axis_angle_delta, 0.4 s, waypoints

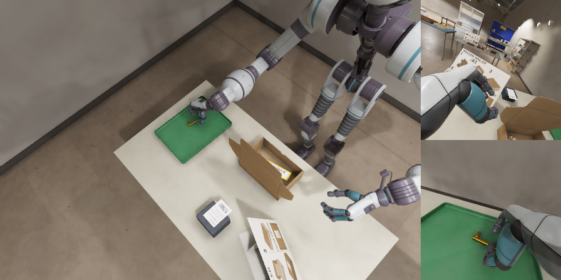R 639 -492 808, 32 -3 -95, -7 -100 1, 17, tips 24 32 133, 25 84 135, 9 54 93. L 603 315 1080, 22 -79 -57, -96 -27 -1, 32, tips 21 -32 153, 30 -84 155, 6 -85 154. Base. Camera 1093 352 2291, -25 -41 -88, -74 67 -10

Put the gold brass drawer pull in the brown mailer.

right position: 0.0 0.4 -2.8; rotation: -0.89 -0.42 -0.17 0.1; gripper: 1.7; thumb: 0.0 0.0 0.0; index: 0.0 0.0 0.0; middle: 0.0 0.0 -0.1
left position: 0.0 0.0 0.0; gripper: 3.2; thumb: 0.0 0.0 0.0; index: 0.0 0.0 0.0; middle: 0.0 0.0 0.0
base: 0.0 0.0 0.0
